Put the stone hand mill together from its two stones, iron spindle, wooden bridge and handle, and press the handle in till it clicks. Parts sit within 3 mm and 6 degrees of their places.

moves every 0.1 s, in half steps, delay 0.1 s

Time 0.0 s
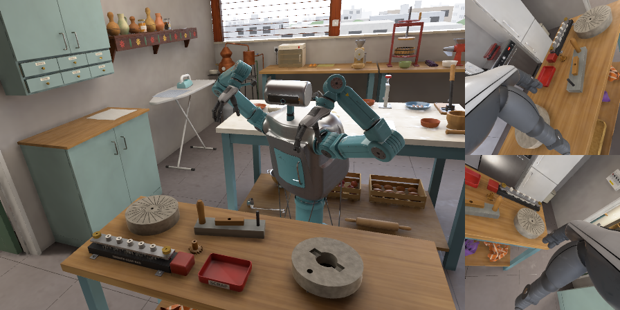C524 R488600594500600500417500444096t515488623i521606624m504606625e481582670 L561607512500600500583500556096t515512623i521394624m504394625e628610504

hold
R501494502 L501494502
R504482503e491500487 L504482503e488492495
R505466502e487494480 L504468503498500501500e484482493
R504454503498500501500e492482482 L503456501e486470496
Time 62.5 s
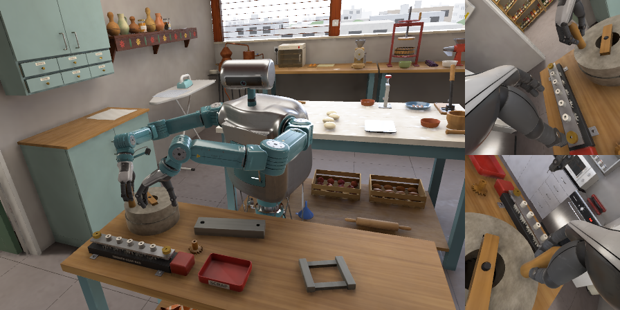C524 R388652516498600496506496400018t515530624i521563625m504565624e401616610 L430632468500600500599500488083t515502625i521404625m504404625e523598469

R499494498t503525490i499484494
Rt503524491i499485494m500493497
R500494500t502523492i499486495m500493497
Rt502521493i499487496
Rm501494498
Rt501511497i499493498m500497499
Rt500501500i500500499m499500500
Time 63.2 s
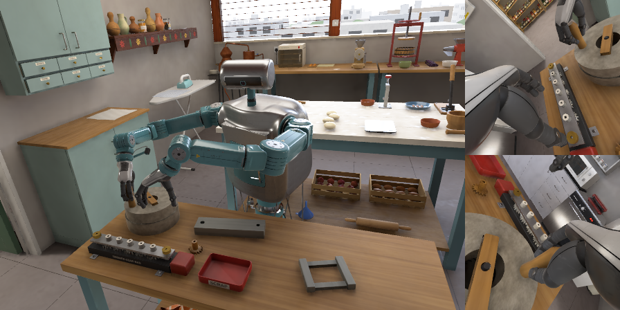C524 R388651516498600497507497400019t515530624i522564625m504565625e401616610 L429632468500600500599500488083t515502625i521404625m504404625e523598469

R500496500t500499500i500501500m500501500
Rt500499500i500501500m500502500
Rt500499500i500502500m500502500
Rt500498500i500502500m500503500
Rt500491500i499509500m500508500
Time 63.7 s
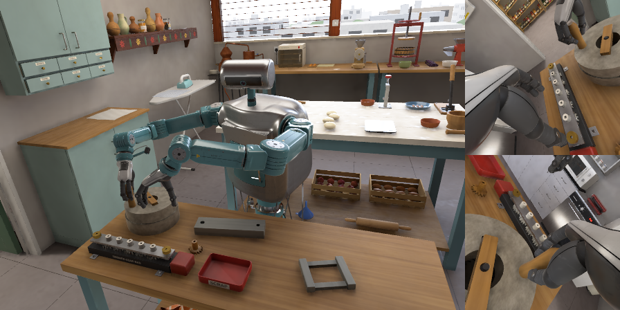C524 R388651516498600496506497400024t515527624i522566625m503567625e401615610 L429632468500600500599500488083t515502625i521404625m504404625e523598469

Rt500488500i499511500m501511500
Rt500491500m501508500
hold
hold
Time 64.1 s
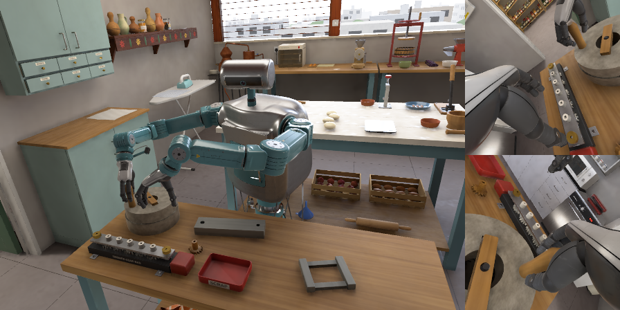C524 R388651516498600497506497400045t515517625i521576625m504577625e401615610 L429632468500600500599500488083t515502625i521404625m504404625e523598469

hold
R500492500
R500478500
R500458500e497474495
R500438500e497464495
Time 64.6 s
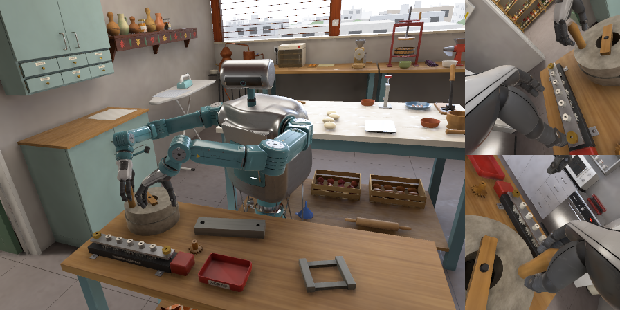C524 R388649516498600497506497400047t515516625i521578625m504578625e401615610 L429632468500600500599500488083t515502625i521404625m504404625e523598469

R500424500
R501418502
R501422513
R500434537
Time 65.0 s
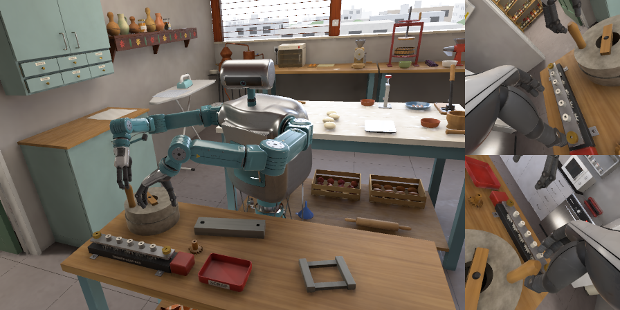C524 R388634516498600497506497400047t515516625i521578625m504578625e401607608 L429632468500600500599500488083t515502625i521404625m504404625e523598469

R496454564
R494478588
R493496595
R494502592e502502586
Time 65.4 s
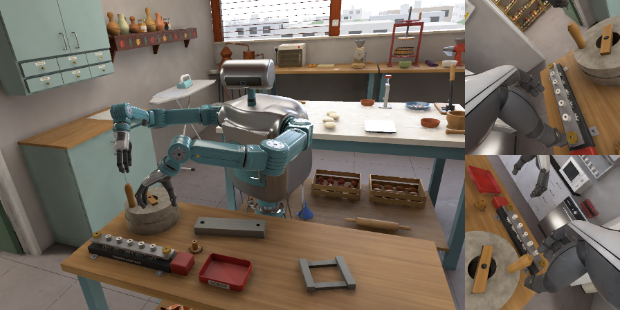C524 R387624528498600496506497400047t515516625i521578625m504578625e399604618 L429632468500600500599500488083t515502625i521404625m504404625e523598469

R496502575
R497500552
R498502529
R500500512
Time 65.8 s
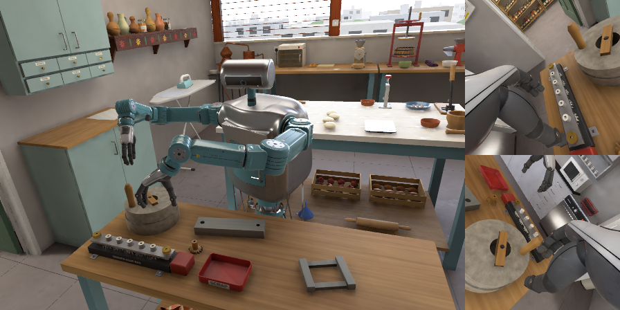C524 R386624545498600496506496400047t515516625i521578625m504578625e400605634 L430632468500600500599500488083t515502625i521404625m504404625e523598469

hold
hold
hold
hold
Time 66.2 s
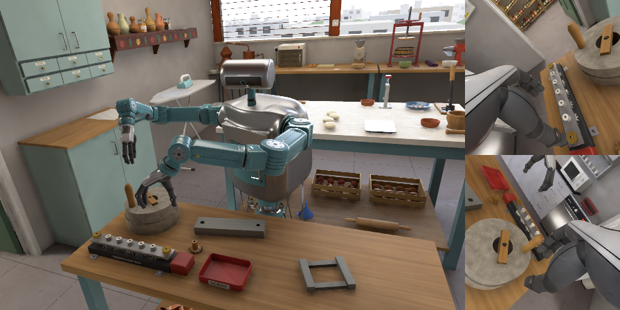C524 R386624546498600497506497400047t515516625i521578625m504578625e400604634 L430632468500600500599500488083t515502625i521404625m504404625e523598469

hold
hold
hold
hold
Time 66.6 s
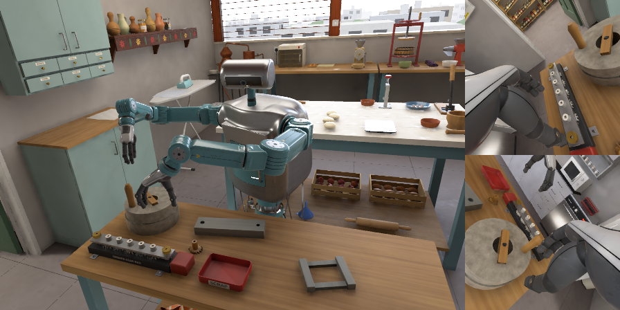C524 R386624546498600497506497400047t515516625i521578625m504578625e400604634 L429632468500600500599500488083t515502625i521404625m504404625e523598469

hold
hold
hold
hold
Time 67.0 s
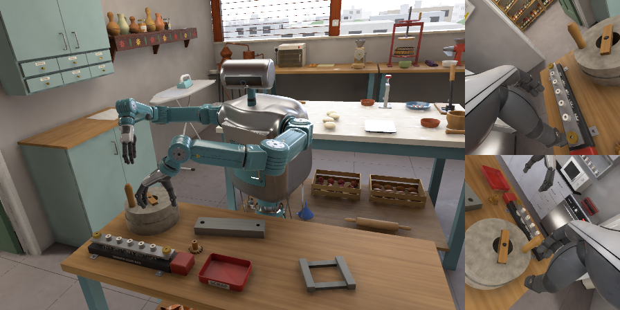C524 R386624546498600497506497400047t515516625i521578625m504578625e400604634 L429632468500600500599500488083t515502625i521404625m504404625e523598469

done
